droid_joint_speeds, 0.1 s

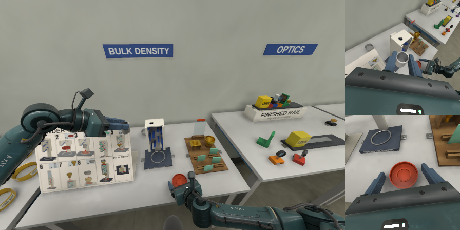R joints 34 33 -89 109 -20 -60 -99, 424 -35 20, 78 28 -56, 35 -94 1, 97. L joints 29 54 -11 126 -102 68 -4, 470 192 336, 57 -62 -53, -73 -68 0, 31. Torso joints 378. Base. Camera 119 0 607, 84 0 -54, 0 -100 0

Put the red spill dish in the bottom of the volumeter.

[0.01, 0.00, 0.00, 0.00, 0.01, 0.00, -0.01, 0.37, 0.00, 0.00, 0.00, 0.00, 0.00, 0.00, 0.00, 0.77, 0.000, 0.000, 0.000, 0.00]
